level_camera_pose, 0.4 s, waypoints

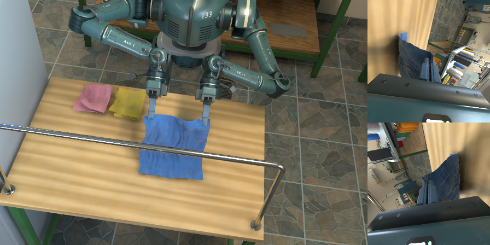R -32 1180 935, -8 60 -80, 6 80 59, 2. L 156 1183 919, -10 60 -79, -7 -80 -60, 2. Base. Camera 2210, 6 79 61, 100 -7 0
R492795484492560420506580559002 L539796480490560421493420440002 B500500500

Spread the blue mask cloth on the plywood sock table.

R493801491492565424507576564000 L540802487491565424493424436001
